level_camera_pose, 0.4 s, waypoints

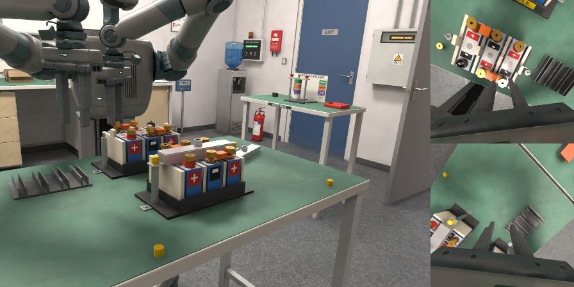R -325 176 797, 0 100 0, -96 0 29, 44. L -312 230 1087, 0 100 1, -29 1 -96, 35. Base. Camera 378, 1 26 97, 100 -5 0
R419544449500600500404500529044 L422557522500600501471501404035 B500500500

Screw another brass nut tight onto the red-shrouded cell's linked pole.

L422558522500600501419501441000
